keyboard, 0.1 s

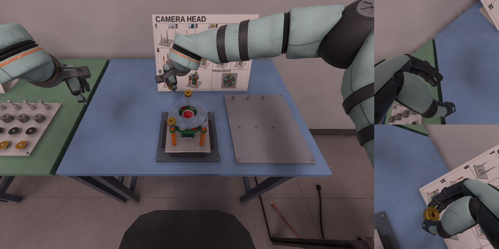R -53 376 432, 0 100 1, -43 -1 90, 19, tips 13 25 104, 20 56 106, 5 57 106. L -283 306 315, 0 100 0, 34 0 -94, 39, tips 13 -13 105, 20 -65 105, 5 -65 106. Base. Head 0 48. Camera 509, 0 82 58, 100 0 0

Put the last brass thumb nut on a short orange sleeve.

R> d10 r16 s15 q1 x15 L> x1
